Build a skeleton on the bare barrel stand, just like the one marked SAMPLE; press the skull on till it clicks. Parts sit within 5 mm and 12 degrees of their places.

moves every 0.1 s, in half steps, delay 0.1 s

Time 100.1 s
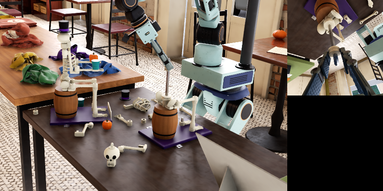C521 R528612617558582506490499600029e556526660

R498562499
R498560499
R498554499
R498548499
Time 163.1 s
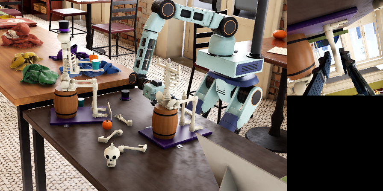C521 R544666651565515425575501566025e529574721

R493496528529450535503
R496496525526450541500
R501492525523448543500
R506492523518446540500
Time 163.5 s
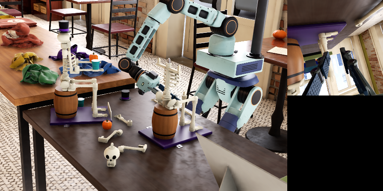C521 R542665657577546457548501588030e538564711

R510492521513444540500
R513492518509442540500
R516492517503442538500
R517492515499440533500
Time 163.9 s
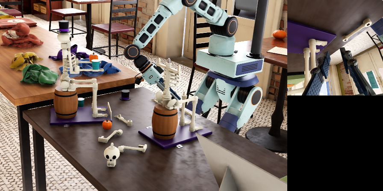C521 R544663662569572493509501600030e552554702

R517492515497438532500
R517492515494436529500
R518492514493434523500
R518494514491434518500e561464495
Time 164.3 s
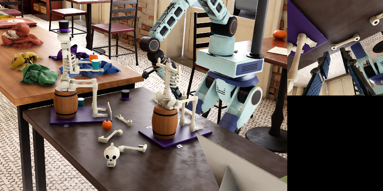C521 R547661665547587518464501593030e566545697

R520494514490434515500
R520496514492434512500
R520496514492432507503
R520498514493434505500
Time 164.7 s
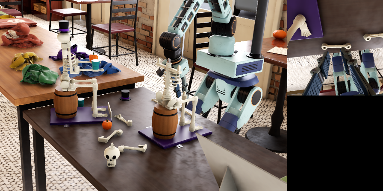C521 R551660668524593529423500564030e577537698

R523500516493432505500
R523502516492432503500
R521504515493432501500
R520510517491434500500
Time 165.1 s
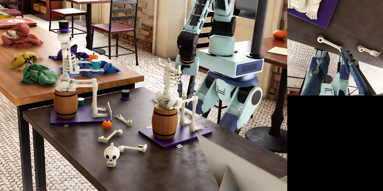C521 R556660671505595531402500517033e585530702

R520518517489434499500
R517524515486438497500
R512528513487448495500
R507534513491464495500
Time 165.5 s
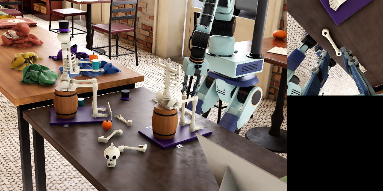C521 R560664675492597522405499468033e588525707

R503534508495480497500
R500520504496492498500
R501506503
hold
